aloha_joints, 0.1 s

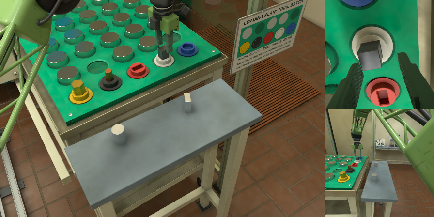R joints -3 49 70 0 61 24, 1037 49 103, 0 0 -100, -36 -93 0, 49. Torso joints 625. Base. Camera 265 -464 755, 57 39 -72, 54 -84 -4
[-0.050, 0.861, 1.221, -0.001, 1.058, 0.415, 0.47, 0.625, 0.000, 0.000, 0.000]

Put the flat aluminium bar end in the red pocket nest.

[-0.019, 0.821, 1.306, -0.001, 1.013, 0.235, 0.40, 0.625, 0.000, 0.000, 0.000]
